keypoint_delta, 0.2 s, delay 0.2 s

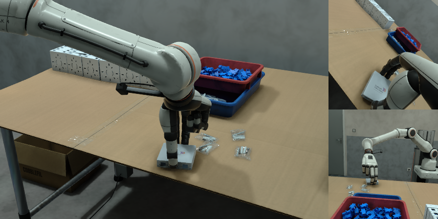R 21 499 850, 1 100 0, 20 0 98, 80, tips 21 13 176, 33 114 178, 9 114 178, -14 61 80, -31 59 72. Camera 529, -1 42 91, 100 2 0

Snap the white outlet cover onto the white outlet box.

R500501500497500486503500513t500492500i500509500m500509500r500499502l500499502
